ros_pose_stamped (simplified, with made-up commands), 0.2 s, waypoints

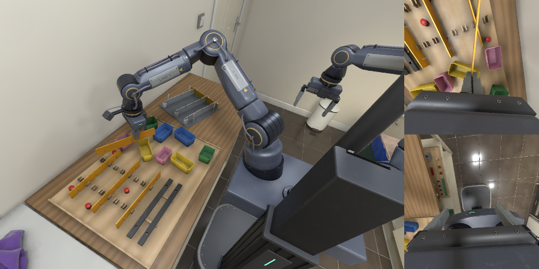R 304 52 284, 0 0 -100, 0 -100 0, 110. L -97 647 119, 0 0 -100, 44 90 0, 2. Base. Camera -503 248 695, 68 21 -70, 43 -89 15
right_pose: {position: {x: 0.3044, y: 0.0524, z: 0.2837}, orientation: {x: 1.000, y: 0.000, z: 0.000, w: 0.001}}
right_gripper: {position: 0.1100}
left_pose: {position: {x: -0.0973, y: 0.6472, z: 0.1191}, orientation: {x: -0.226, y: -0.974, z: -0.002, w: 0.002}}
left_gripper: {position: 0.0021}
base: {forward: 0.0000, left: 0.0000, turn_left: 0.000}

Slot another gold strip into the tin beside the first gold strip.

right_pose: {position: {x: 0.3042, y: 0.0522, z: 0.2836}, orientation: {x: 1.000, y: 0.000, z: 0.000, w: 0.001}}
left_pose: {position: {x: -0.0385, y: 0.6371, z: 0.1177}, orientation: {x: -0.306, y: -0.952, z: 0.000, w: 0.002}}
left_gripper: {position: 0.0001}
